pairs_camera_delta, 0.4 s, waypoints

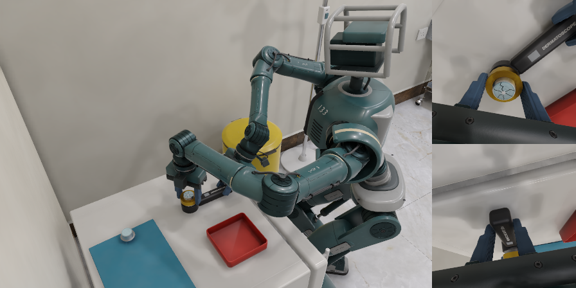R 25 141 1216, -48 82 30, 48 54 -69, 30. L -83 162 1157, 3 79 62, 90 25 -36, 53. Base. Camera 892, -3 -78 -62

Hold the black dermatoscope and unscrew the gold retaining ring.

R: position x=+0 y=+0 z=+0 rotation rx=+0.1 ry=+0.1 rz=-0.1 grip=-14 | L: rotation rx=-1.4 ry=-41.2 rz=-32.2 grip=-11 | base forward=+0 left=+0 turn_left=+0.0
